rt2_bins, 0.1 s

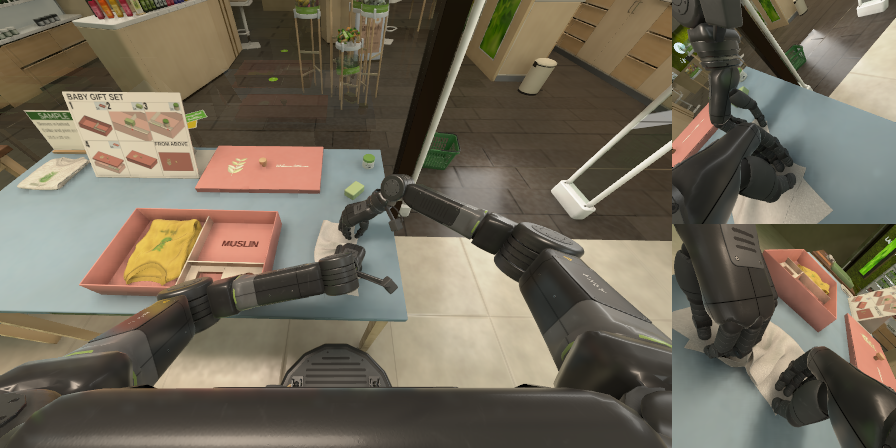R 479 -56 16, 1 1 -100, -3 100 1, 8, tips 15 35 125, 21 58 125, 4 58 125, -12 59 121, -28 61 109. L 354 -52 16, 0 1 -100, -95 31 0, 8, tips 15 -36 125, 21 -58 125, 4 -59 125, -12 -59 122, -27 -61 109. Base. Head 0 52. Camera 74 0 616, 60 0 -80, 0 -100 0

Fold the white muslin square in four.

0 129 128 128 128 128 130 233 128 128 128 128 128 128 128 128 128 128 128 128 128 128 128 127 128 128 128 128 126 233 128 128 128 128 128 128 128 128 128 128 128 128 128 128 128 128 128 128 128 128
